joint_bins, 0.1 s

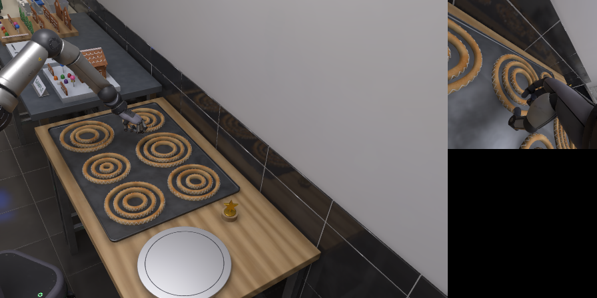R joints 121 2 -19 91 -52 -25 114, 516 -366 64, 0 0 -100, 21 -98 0, 14, tips 14 21 90, 14 58 92, 5 37 63, -9 34 55. Torso joints 774. Base. Camera -652 -1095 1022, 77 23 -60, 35 -93 9

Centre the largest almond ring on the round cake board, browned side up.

127 128 128 127 129 128 128 44 128 128 128 128 128 128 128 128 128 128 128 128 128 128 128 128
